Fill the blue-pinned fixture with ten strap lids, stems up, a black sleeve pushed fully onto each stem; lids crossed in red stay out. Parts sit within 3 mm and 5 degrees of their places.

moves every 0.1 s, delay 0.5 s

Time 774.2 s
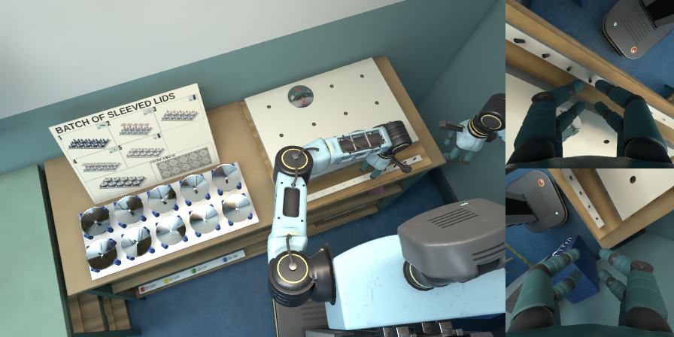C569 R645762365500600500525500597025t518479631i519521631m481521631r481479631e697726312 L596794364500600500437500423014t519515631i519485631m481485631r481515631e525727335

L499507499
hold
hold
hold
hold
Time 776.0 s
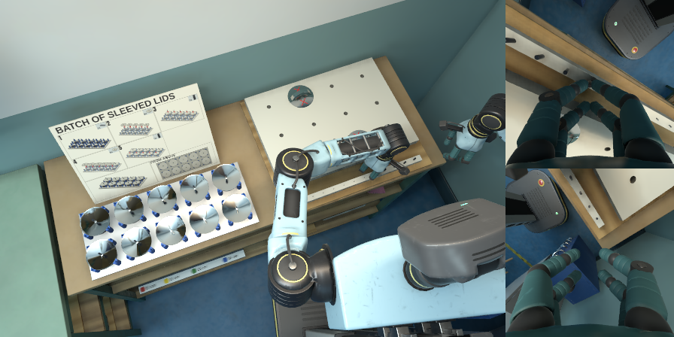C569 R646762365500600500525500597025t518479631i519521631m481521631r481479631e697726312 L596798364500600500437500423002t519509631i519491632m481494632r481507631e526729335

L499495499
L499490499
L499482499
L497475498
L483468496
L466466493
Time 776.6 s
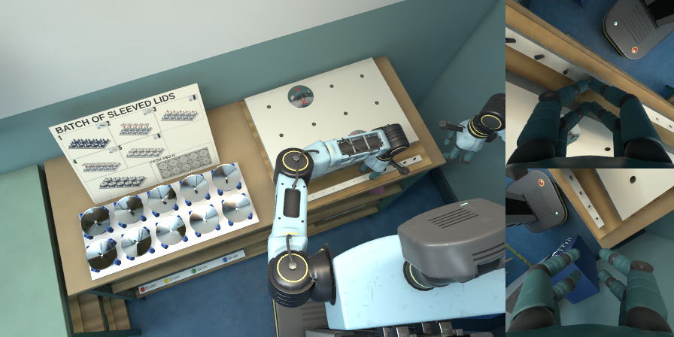C569 R646762365500600500525500597025t518479631i519521631m481521631r481479631e697726312 L596798364500600500437500423000t519507631i519492631m481496630r481506630e526729335

L444473489e442488499
L428484485e429490492
L418493482e422493483
L414497481e422494475
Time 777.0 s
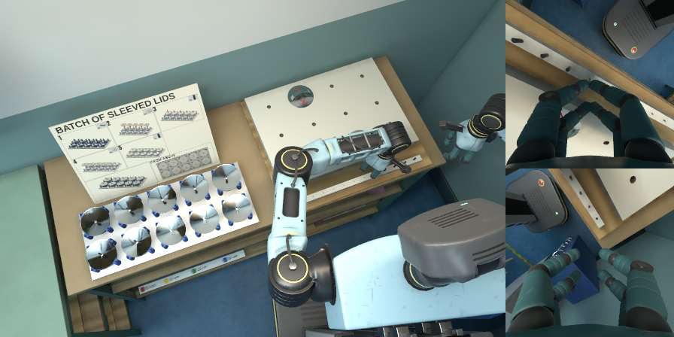C569 R646762365500600500525500597025t518479631i519521631m481521631r481479631e697726312 L595792363500600500437500422000t519507631i519492631m481496630r481506630e523727335

L413499480e424493467
L413499480
L413499480
L413499480
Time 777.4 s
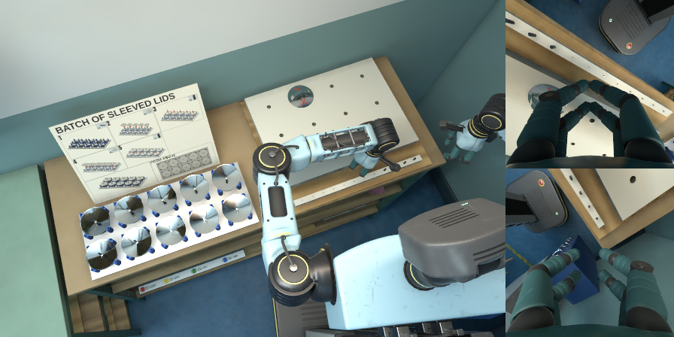C569 R645762365500600500525500597025t518479631i519521631m481521632r481479631e698725312 L579784360501600501437501423000t519507631i519492631m481496630r481506630e502723334

L413500480
L413500479
L413499478
L414499476
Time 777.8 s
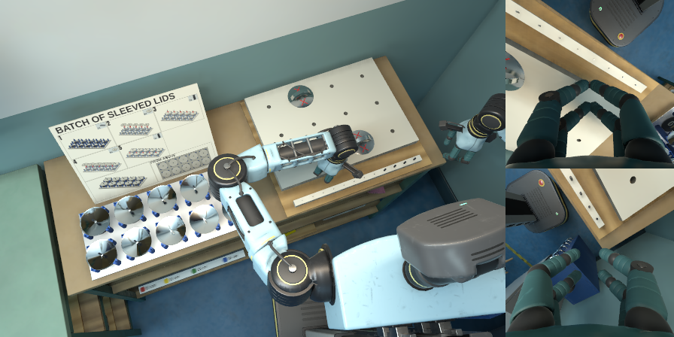C569 R645762365500600500525500597025t518479631i519521631m481521632r481479631e698725312 L551784355501600501437502423000t519507631i519492631m481496630r481506630e478721322

L415499474
L415499472
L416499471
L416499469
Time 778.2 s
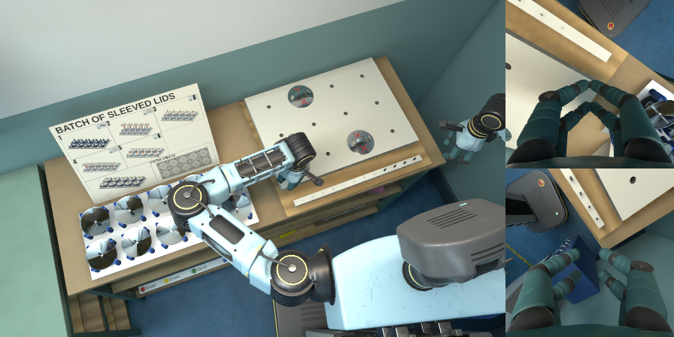C569 R645762365500600500525500597025t518479631i519521631m481521631r481479631e698726312 L524784349501600501437501423000t519507631i519492631m481496630r481506630e460718301

L417499467
L418499466e504486442
L418498465e507488449
L419499464t500488495i499521489e508493456
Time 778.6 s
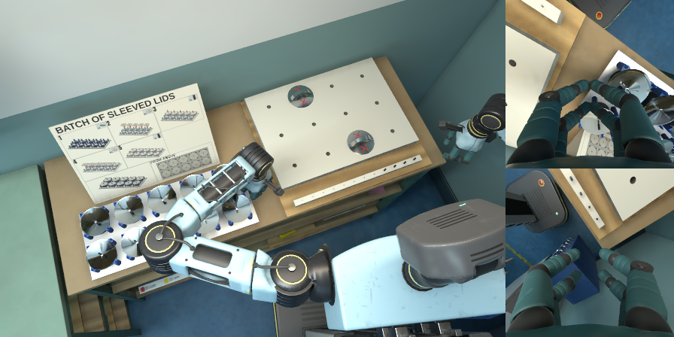C569 R645762365500600500525500597025t518479631i519521631m481521632r481479631e698726312 L497783341501600501437501423000t519507631i519492631m481496630r481506630e453713277

L420498464
L423500465
L436504470
L452508477
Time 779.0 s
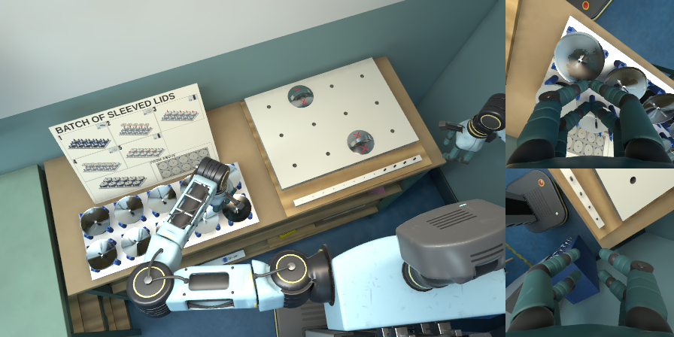C569 R645762365500600500525500597025t518479631i519521631m481521631r481479631e697726312 L471783331501600500437501423000t519507631i519492631m481496630r481506630e453708257

L471508485
hold
hold
hold
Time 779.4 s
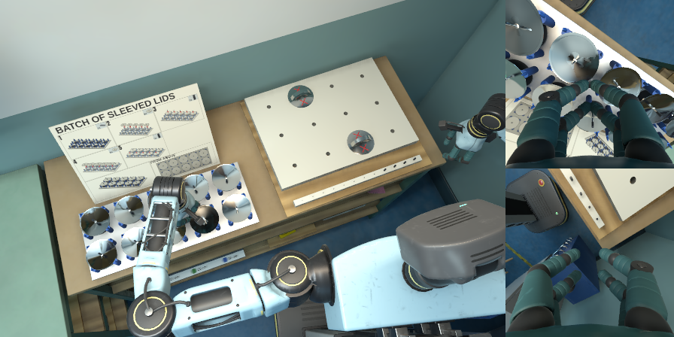C569 R645762365500600500525500597025t518479631i519521631m481521632r481479631e697725312 L446783320501600500437501423000t519508631i519492631m481496630r481506630e456705247

Li499521488
hold
hold
L501499500
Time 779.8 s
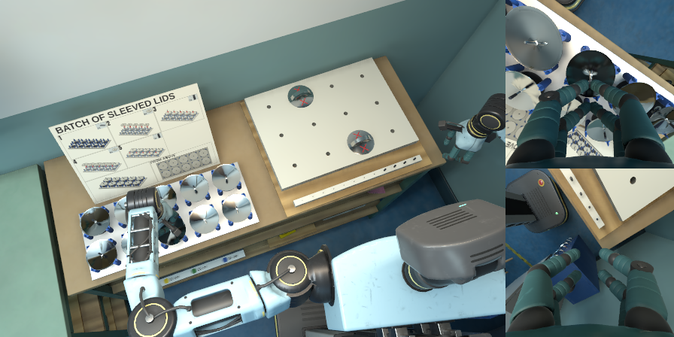C569 R645762365500600500525500597025t518479631i519521631m481521631r481479631e697725312 L436785316501600500437501423000t519508631i519492631m481496630r481506630e456705246

L502499500
hold
L502499500i499521489
hold
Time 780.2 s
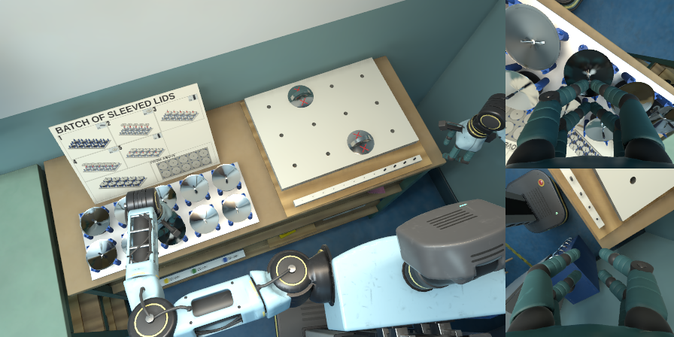C569 R645762365500600500525500597025t518479631i519521631m481521632r481479631e697725312 L436785315500600500437500423000t519508631i519492631m481496630r481506630e456705246

hold
hold
L501503499
L500506499i499521489
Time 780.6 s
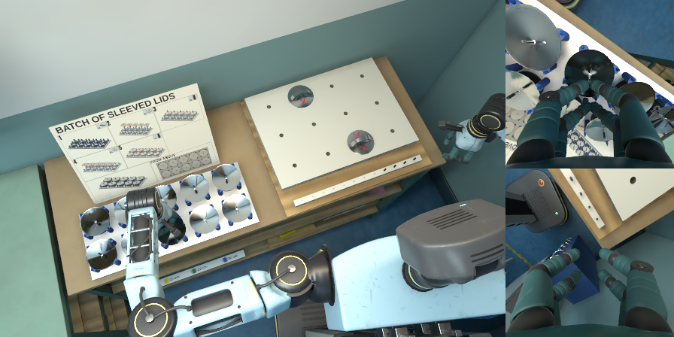C569 R645762365500600500525500597025t518479631i519521631m481521632r481479631e697725312 L436785316500600500437500423000t519508631i519492631m481496630r481506630e456705246

L500509499i499521489
L500509500i499521489
Li499521489
L501503499i499521489
Lt500487494i499521489
Li499521489
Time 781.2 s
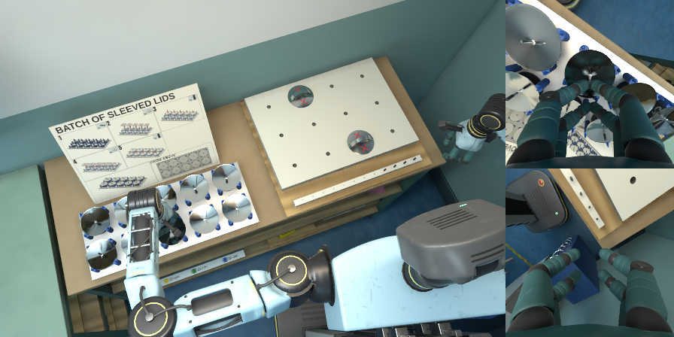C569 R645762365500600500525500597025t518479631i519521631m481521632r481479631e697725312 L436787316500600500437500423000t519508631i519492631m481496630r481506630e456705247

Li499521489
Li499521489
L501501499t500481489i499530481m500526482r500474483
L501504499t500476485i499536473m500533475r500467476
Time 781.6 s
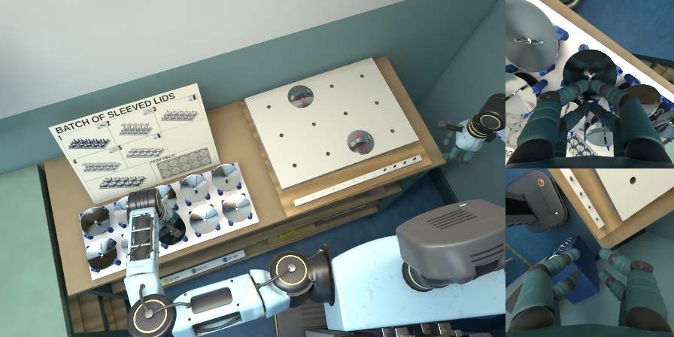C569 R645762365500600500525500597025t518479631i519521631m481521631r481479631e697725312 L436789316500600500437500423000t519508631i519492631m481496630r481506630e456705247

L501506499t500476485i499537472m500533474r500467475
L500507500i499537472
L500508500i499537472
L500508500
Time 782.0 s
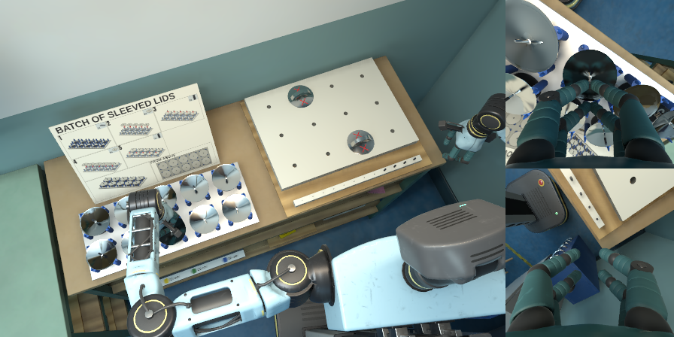C569 R645762365500600500525500597025t518479631i519521631m481521631r481479631e697725312 L436789316500600500437500423000t519508631i519492631m481496630r481506630e456705247

L500508500
L500508500i499537472
L500508500i499536473
L500508500i499536473
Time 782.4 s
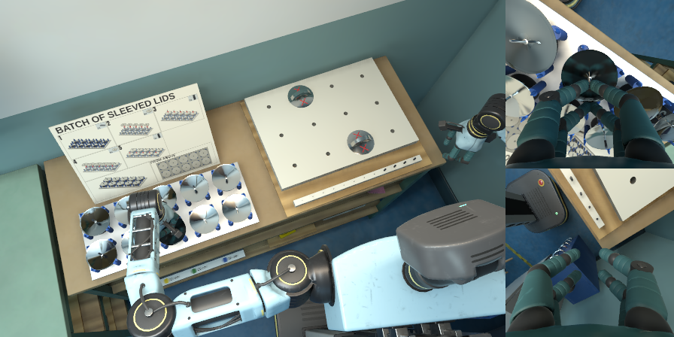C569 R645762365500600500525500597025t518479631i519521631m481521632r481479631e697725312 L436791316500600500437500423000t519507630i519492631m481496630r481506630e455706248

Li499536473
Li499536473
Li499536473
Li499536473
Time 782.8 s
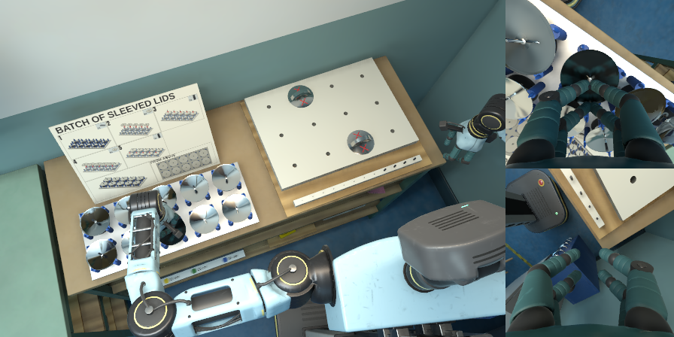C569 R646762365500600500525500597025t518479631i519521631m481521632r481479631e697725312 L436792316501600500437500423000t519507630i519493631m481496630r481506630e455706249

Lt500482490i499528482m500526482r500474483
L500504499t500493497i500510495m500510495r500490495
L500501499t500501500i500499500m500499500r500501500
L500498499t500503500i500497500m500497500r500503500
L500494499t500505500i500495500m500495500r500505500
L501486499t500506500i500494500m500492500r500506500
L504479500
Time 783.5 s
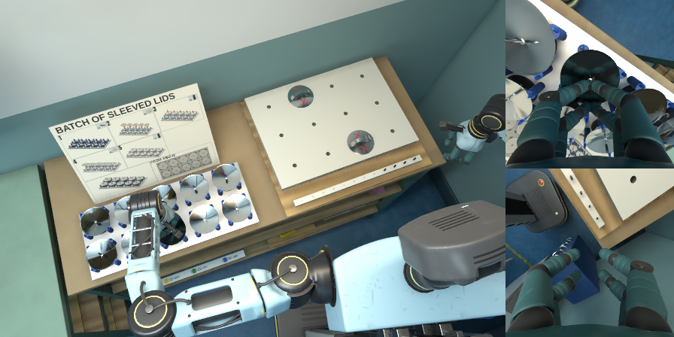C569 R646762365500600500525500597025t518479631i519521631m481521631r481479631e697725312 L437792316501600500437500423000t519508630i519493630m481496630r481506630e455706249

L518475506t500502501r500504501
L536475514m500497500
L554482522e497504508
L568490528
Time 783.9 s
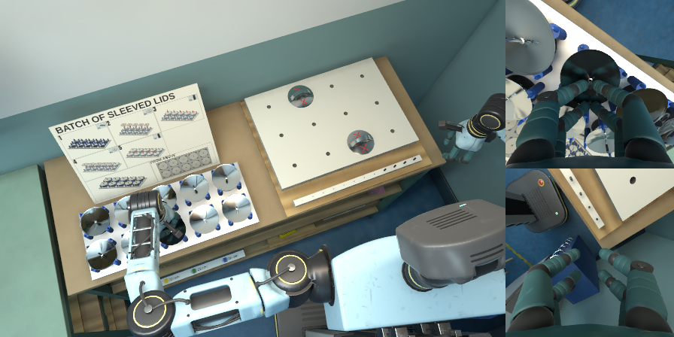C569 R645762365500600500525500597025t518479631i519521631m481521632r481479631e697726312 L436792316501600500437500423007t519512630i519489631m481492631r481510630e455706248

L576497530
L580500531
L581501531
L581501530
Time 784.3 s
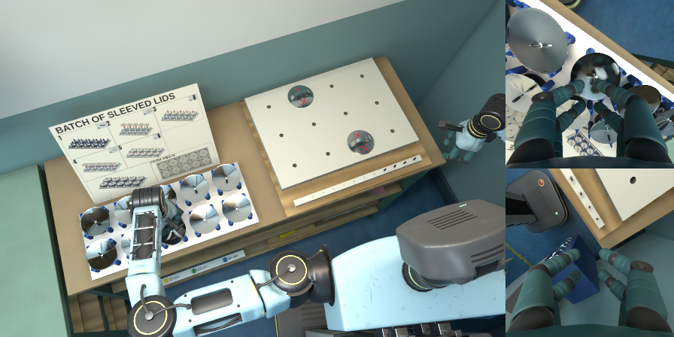C569 R645762365500600500525500597025t518479631i519521631m481521631r481479631e697725312 L443784319500600500437500423014t519516631i519485631m481486631r481514631e456705248

L582501528
L582501527
L583501526
L583501525e515515574
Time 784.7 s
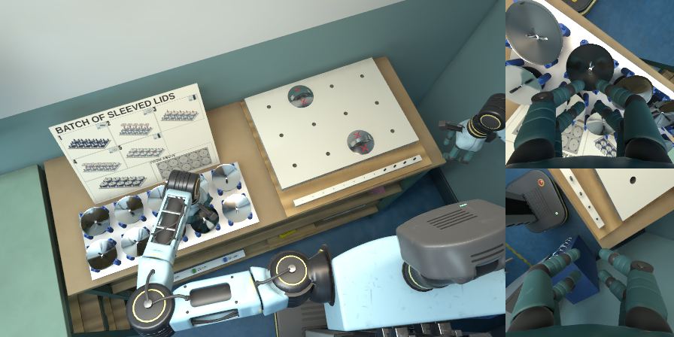C569 R645762365500600500525500597025t518479631i519521631m481521632r481479631e697726312 L466783329499600500437499422014t519515631i519485631m481485631r481514631e453708258

L583501524
L583501523
L584501521
L584501520
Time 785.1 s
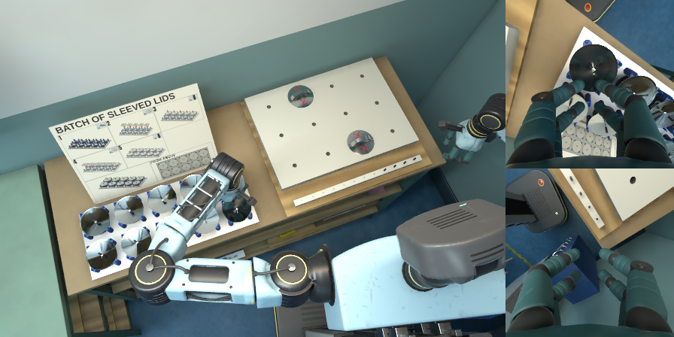C569 R645762365500600500525500597025t518479631i519521631m481521631r481479631e697725312 L492783338499600500437499422014t519515631i519485631m481485631r481514631e453713278

L585501519
L585502518e560510560
L585502518
L584501518
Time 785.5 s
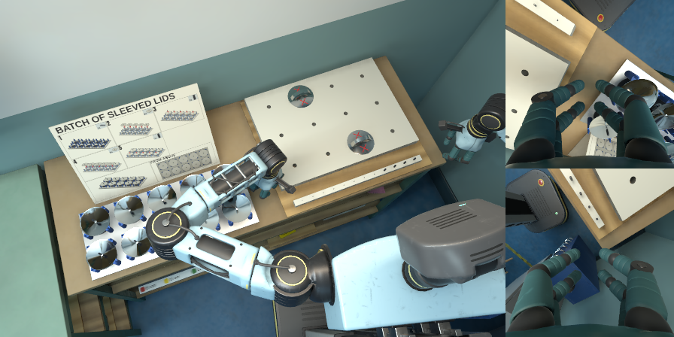C569 R645762365500600500525500597025t518479631i519521631m481521631r481479631e697726312 L518784346499600500437499422014t519515631i519485631m481485631r481514631e461717302

L584501518
L584501518
L584502518
L584502518e584502516
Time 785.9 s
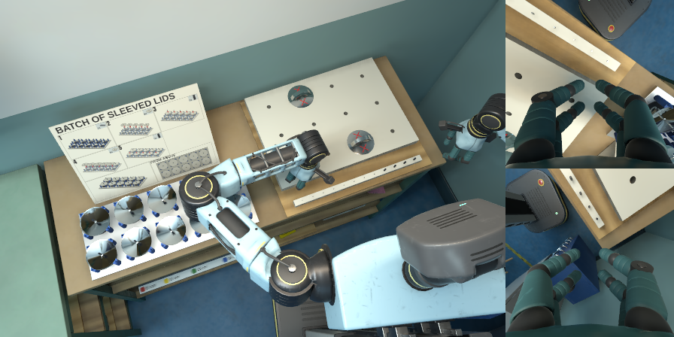C569 R645762365500600500525500597025t518479631i519521631m481521631r481479631e697726312 L545785353499600499437499422014t519515631i519485631m481485631r481514631e479721323

L583504518e585500507
L578508517
L559518512
L537526507
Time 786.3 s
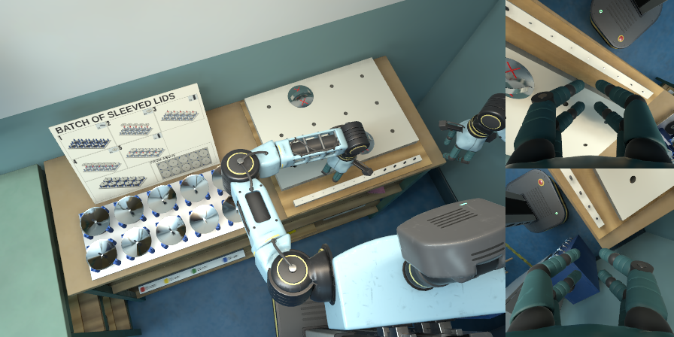C569 R645762365500600500525500597025t518479631i519521631m481521632r481479631e697726312 L572785359499600499437499422014t519515631i519485631m481485631r481514631e504724334

L517523503
L505514502
hold
hold
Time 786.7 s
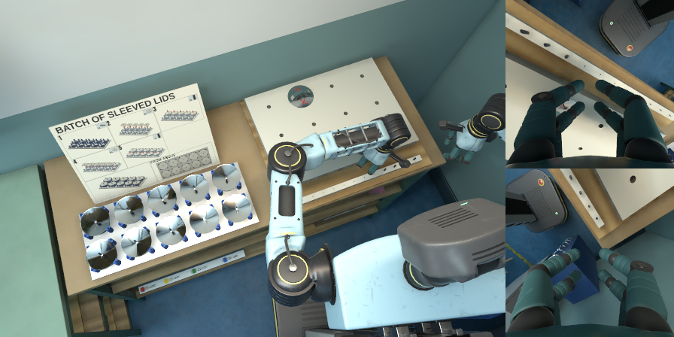C569 R646762365500600500525500597025t518479631i519521631m481521631r481479631e697725312 L598787365499600499437498422014t519515631i519485631m481485631r481514631e531725335

hold
hold
hold
hold
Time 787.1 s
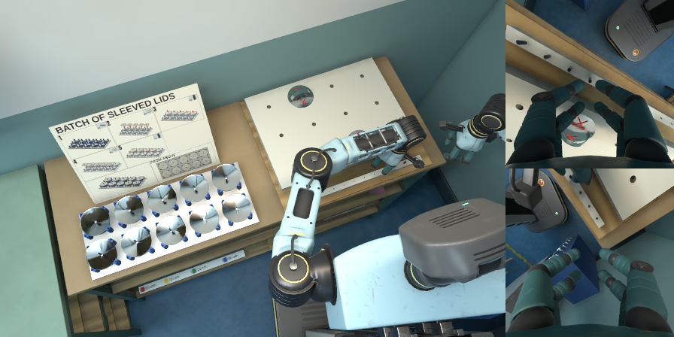C569 R645762365500600500525500597025t518479631i519521631m481521631r481479631e697726312 L605793367500600499437499423014t519515631i519485631m481485631r481514631e537727333

L497500499
hold
hold
L498499498
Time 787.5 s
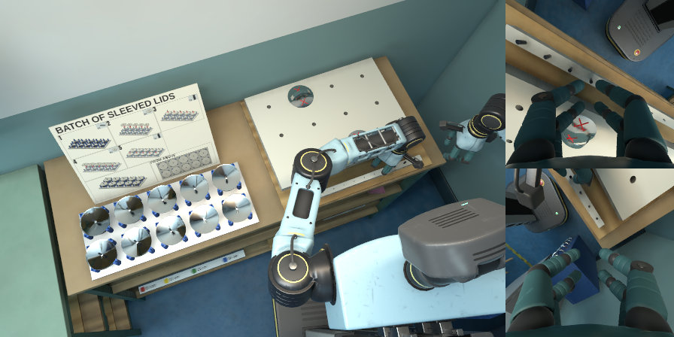C569 R646762365500600500525500597025t518479631i519521631m481521631r481479631e697725312 L605794367500600500437500423014t519515631i519485631m481485631r481514631e536727333

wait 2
L499499499
L499502499
L500506499
L500509498
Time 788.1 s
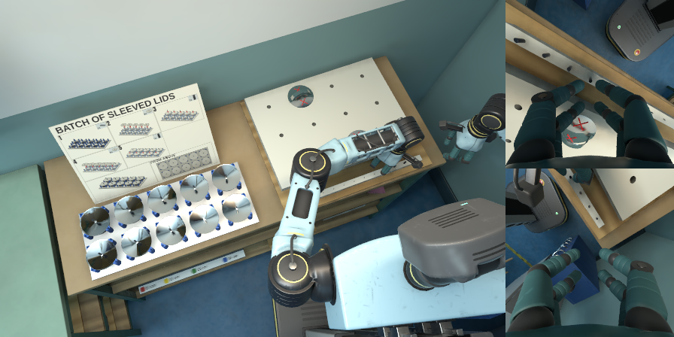C569 R646762365500600500525500597025t518479631i519521631m481521632r481479631e697725312 L604794367500600500437500423014t519515631i519485631m481485631r481514631e536727334

L499510498
L499509498
hold
hold
hold
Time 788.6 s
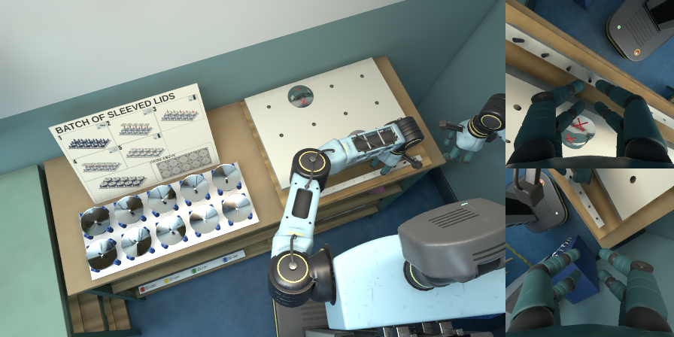C569 R646762365500600500525500597025t518479631i519521631m481521632r481479631e697725312 L604795367500600500437500423014t519515631i519485631m481485631r481514631e536728333

hold
Lt500495500i500504500m500504500r500495500
hold
Lt500495500i500504500m500504500r500495500
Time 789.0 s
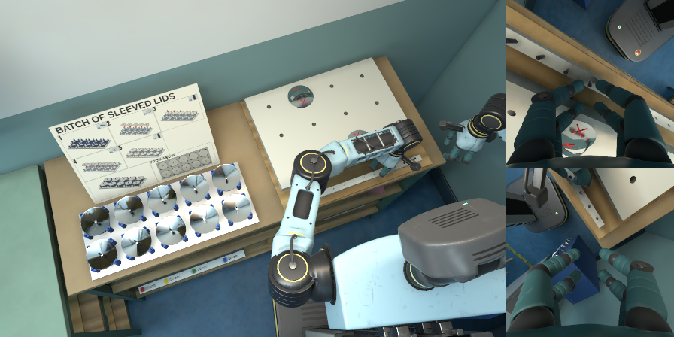C569 R646762365500600500525500597025t518479631i519521631m481521632r481479631e697725312 L604798367500600500437500423014t519515631i519485631m481485631r481514631e536729333

Lt500495500i500504500m500504500r500495500
Lt500495500i500504500m500504500r500495500
Lt500495500i500504500m500504500r500495500
Lt500500499i500499500m500504500
Lm500505500
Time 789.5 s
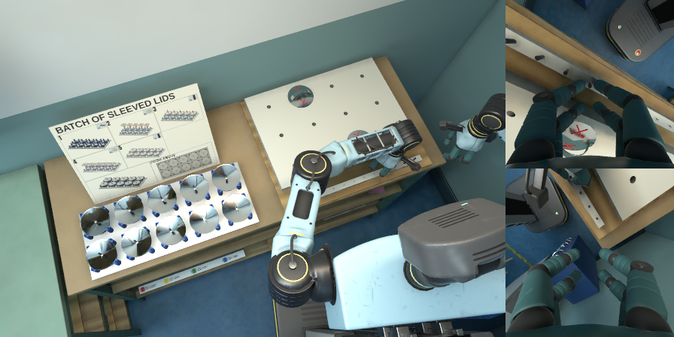C569 R646762365500600500525500597025t518479631i519521631m481521632r481479631e697725312 L604798367500600500437500423007t519511631i519488631m481488631r481511631e536729333

Lt500493497i500509496m500506497r500493496
Lt500488495i500517493m500513493r500485492
Lt500485494i500521490m500518490r500480489
hold
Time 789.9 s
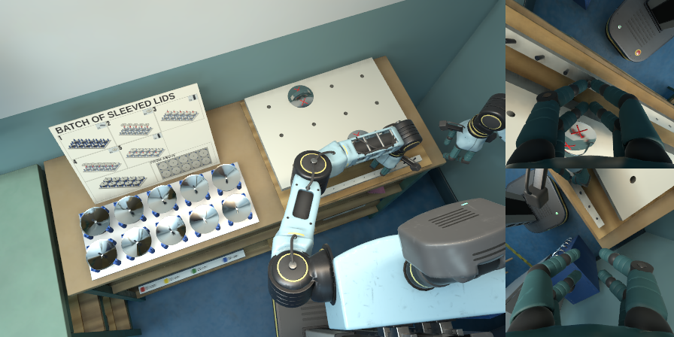C569 R645762365500600500525500597025t518479631i519521631m481521632r481479631e697725312 L604798367500600500437500423002t519508632i519490632m481492631r481506631e536729333

hold
L499496499r500482490
L499491499
L499483499
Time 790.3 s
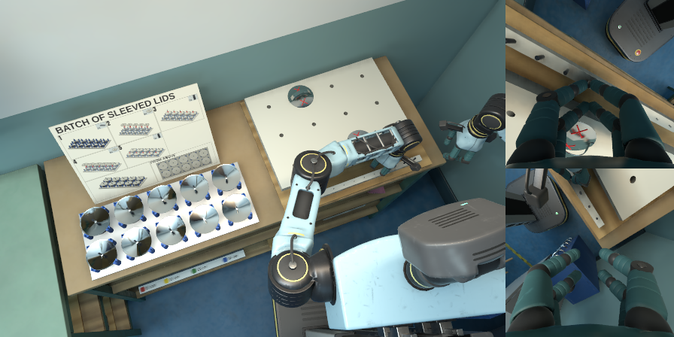C569 R646762365500600500525500597025t518479631i519521631m481521631r481479631e697725312 L604798367500600500437500423000t519507631i519490631m481493631r481505631e536729333

L497475499
L484468496e478485508
L467464493e460485510
L446472488e439488508
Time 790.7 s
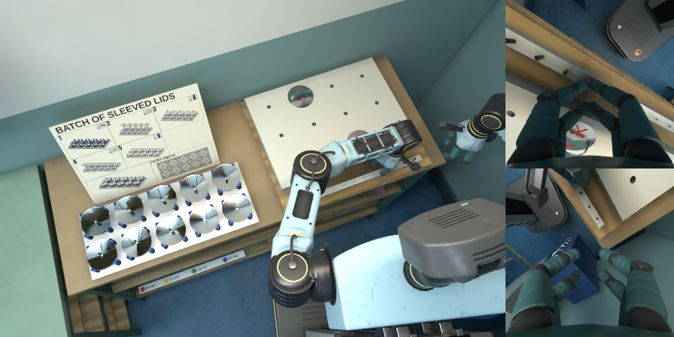C569 R645762365500600500525500597025t518479631i519521631m481521631r481479631e697725312 L604797367500600500437500423000t519506631i519490631m481494631r481504631e536729333

L430483484e427493502
L420492481e420496494
L416497480e419497486
L415499479
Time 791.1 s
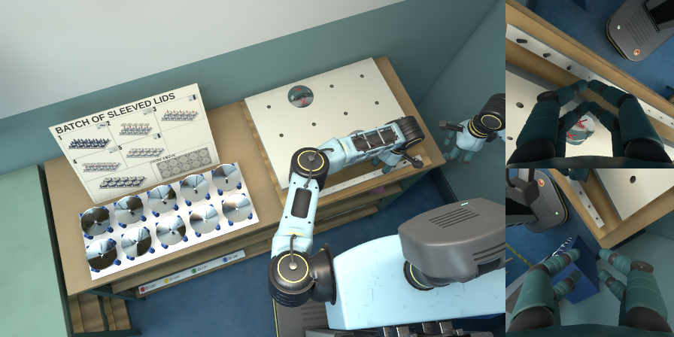C569 R646762365500600500525500597025t518479631i519521631m481521632r481479631e697726312 L602790366500600500437501423000t519506631i519490631m481494631r481504631e530725335

L415499479
L415499479
L414499479
L414499479e434488449
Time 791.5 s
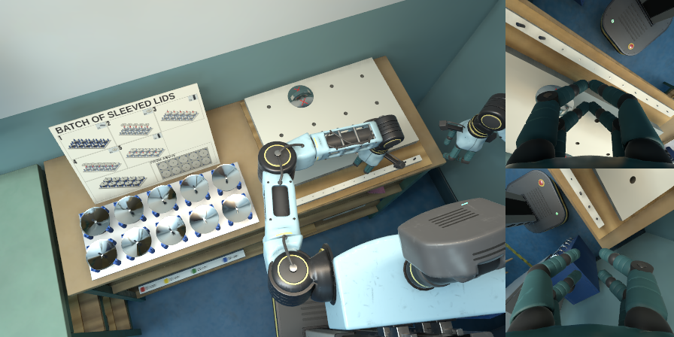C569 R645762365500600500525500597025t518479631i519521631m481521632r481479631e698725312 L581784362501600501437502423000t519506631i519490631m481494631r481504631e505723335

L414499479
L415499479
L415500479
L416500478
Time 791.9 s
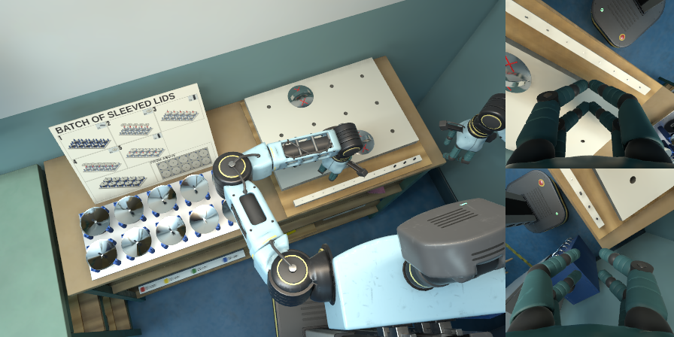C569 R645762365500600500525500597025t518479631i519521631m481521632r481479631e698726312 L555783356501600501437502423000t519506631i519490631m481494631r481504631e481722324

L416499476
L417499473
L417499471
L418499468
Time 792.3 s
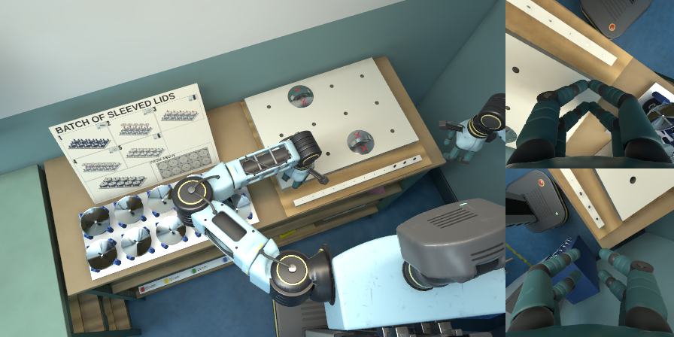C569 R645762365500600500525500597025t518479631i519521631m481521632r481479631e698725312 L528783350501600501437501423000t519506631i519490631m481494631r481504631e462718304

L419499465
L421499463
L425500464e505486444
L437503469e506492458
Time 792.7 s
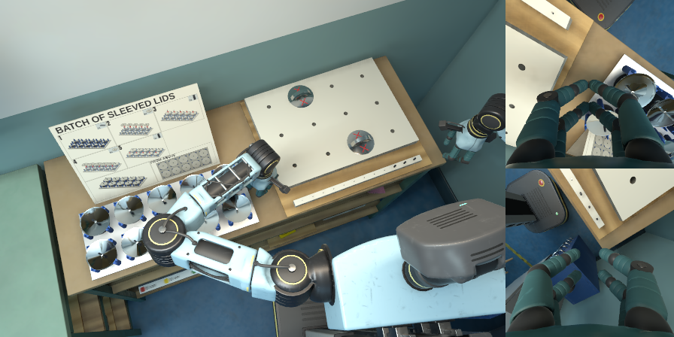C569 R645762365500600500525500597025t518479631i519521631m481521631r481479631e698725312 L502783343501600501437501423000t519506631i519490631m481494631r481504631e453713280

L453507477
L472508485
hold
hold
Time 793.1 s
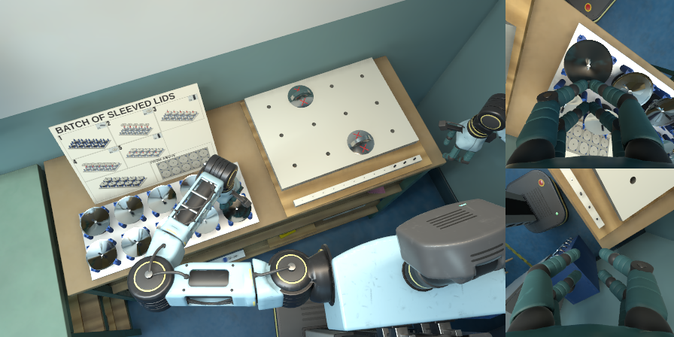C569 R645762365500600500525500597025t518479631i519521631m481521631r481479631e697726312 L476783332501600500437501423000t519506631i519490631m481494631r481504631e453708259

hold
hold
hold
hold
